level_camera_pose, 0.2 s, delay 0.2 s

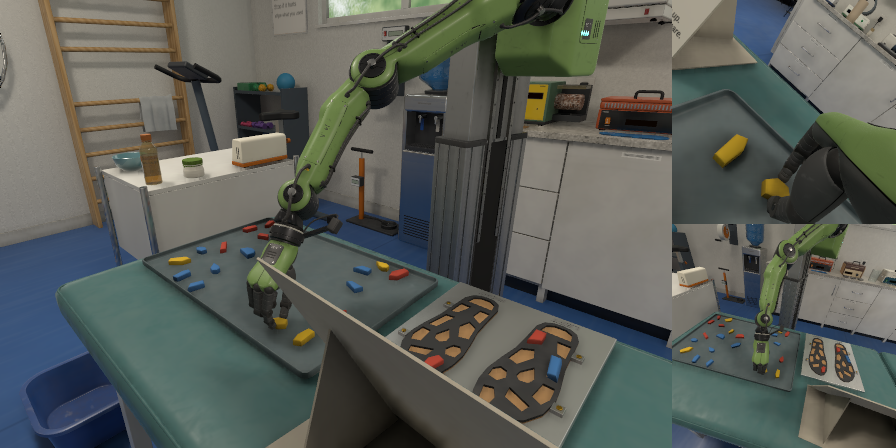R -114 430 638, 0 100 -1, -50 -1 -86, 8, tips 15 30 124, 15 63 125, 6 44 74, -10 40 66. Base. Camera 452, -1 36 93, 100 2 0
R472608409500600499450499414008t500500500i500500500m500500500r500500500 B500500500

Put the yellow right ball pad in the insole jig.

R471607409500600500450500414000t500505499i501496499m500500495r500500495
